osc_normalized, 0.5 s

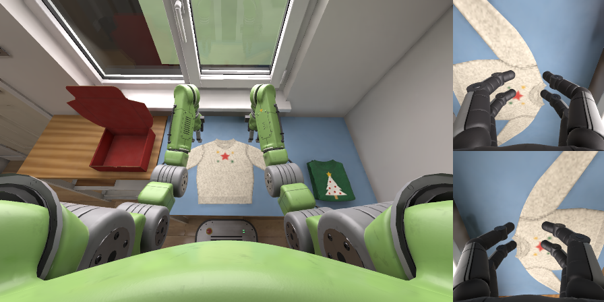R 557 -133 155, 0 0 -100, -100 3 0, 44, tips 18 -30 146, 18 30 147, -18 30 147, -18 -30 147. L 558 146 154, 0 0 -100, 100 -3 0, 45, tips 18 31 147, 18 -30 147, -18 -30 147, -18 30 147. Base. Head 0 62. Camera 99 0 845, 47 0 -88, 0 -100 0

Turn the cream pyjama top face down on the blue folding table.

[0.033, 0.028, -0.001, -0.002, 0.010, 0.042, 0.28, 0.000, 0.000, 0.000, 0.000, 0.000, 0.000, 0.000, 0.000, 0.000, 0.000, 0.000, 0.000, 0.021, -0.016, 0.002, 0.001, 0.008, 0.043, 0.29, 0.000, 0.000, 0.000, 0.000, 0.000, 0.000, 0.000, 0.000, 0.000, 0.000, 0.000, 0.000, 0.000, 0.000, 0.000, 0.000, 0.000]
